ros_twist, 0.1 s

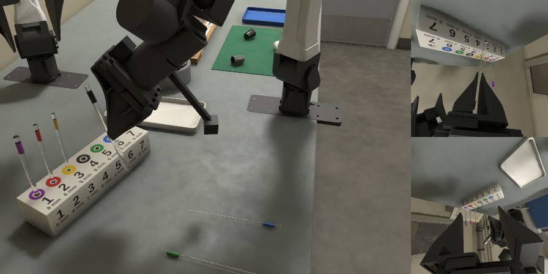R 240 -163 190, 36 41 -84, -77 64 -1, 75. L 379 40 124, 24 -73 -64, 97 17 17, 7. Camera 823 287 491, -77 -19 -61, -23 97 0

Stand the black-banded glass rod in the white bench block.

right_twist: {linear: {x: 0.000, y: 0.000, z: 0.000}, angular: {x: 0.00, y: 0.00, z: 0.00}}
right_gripper: {position: 0.075}
left_twist: {linear: {x: -0.021, y: -0.160, z: 0.057}, angular: {x: -0.94, y: 0.27, z: -0.22}}
left_gripper: {position: 0.000}
